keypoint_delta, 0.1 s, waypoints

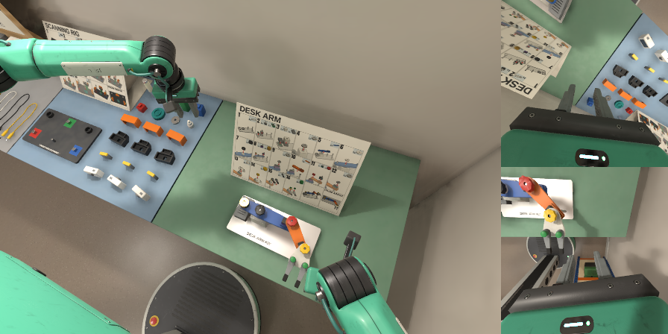R 97 703 17, 0 100 0, 97 0 -25, 37. L -258 646 491, 0 100 0, -100 0 5, 37. Base. Camera 968, -10 90 42, 99 11 0

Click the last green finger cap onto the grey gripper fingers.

R492506520500500497501500503 L500500500500501501500501501 B500500499
